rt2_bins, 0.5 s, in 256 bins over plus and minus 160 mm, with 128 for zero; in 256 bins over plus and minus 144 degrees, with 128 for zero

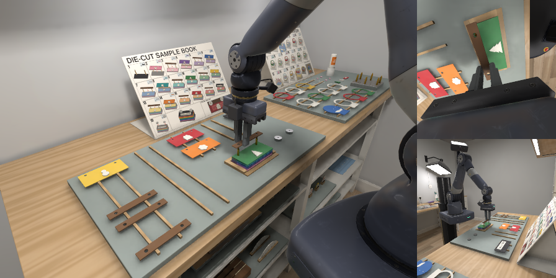R 454 101 84, 0 0 -100, -93 -36 -1, 17. Base. Camera -64 402 428, 81 -31 -50, -37 -93 -2

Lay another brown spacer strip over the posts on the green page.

0 128 128 113 128 128 128 225 128 128 128
